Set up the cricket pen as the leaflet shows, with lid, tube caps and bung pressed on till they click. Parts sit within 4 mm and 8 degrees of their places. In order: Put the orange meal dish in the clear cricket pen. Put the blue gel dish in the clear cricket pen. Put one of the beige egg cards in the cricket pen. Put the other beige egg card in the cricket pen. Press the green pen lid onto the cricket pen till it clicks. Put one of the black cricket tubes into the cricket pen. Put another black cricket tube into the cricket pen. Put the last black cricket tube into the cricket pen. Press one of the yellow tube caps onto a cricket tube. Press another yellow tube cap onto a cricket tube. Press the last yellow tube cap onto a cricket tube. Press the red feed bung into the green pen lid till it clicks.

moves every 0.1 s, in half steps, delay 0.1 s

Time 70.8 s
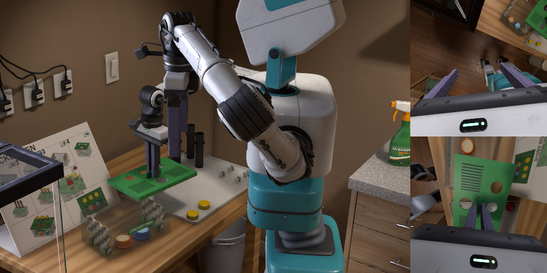C523 R459728688500600500429500570011e510656738 L487643570500600500509500600128e520600507

R448498404500504500500e425498426
R450498406498504502500
R460502420
R467504438500502502500
R478510461
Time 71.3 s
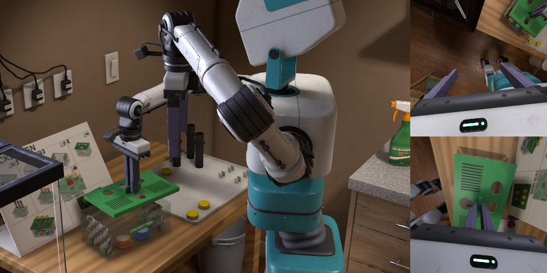C523 R446728663500600500431501573011e493657719 L487643570500600500509500600128e520600507

R489514479
R494512492
R498508496
R500504498
R500502500
